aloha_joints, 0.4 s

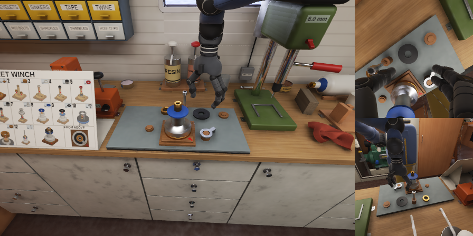R joints 130 18 -119 104 -68 33 -65, 720 -20 141, -2 -2 -100, -53 -85 2, 89, tips 0 -56 177, 15 55 178, -15 55 178. Torso joints 549. Camera 140 10 499, 77 11 -63, 14 -99 0
[2.262, 0.315, -2.070, 1.816, -1.185, 0.580, -1.140, 0.58, 0.000, -0.056, 0.177, 0.015, 0.055, 0.178, -0.015, 0.055, 0.178, 0.549]

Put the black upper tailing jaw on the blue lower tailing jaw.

[2.160, 0.287, -2.110, 1.751, -1.145, 0.497, -1.071, 0.59, 0.000, -0.057, 0.177, 0.015, 0.055, 0.178, -0.015, 0.054, 0.178, 0.549]
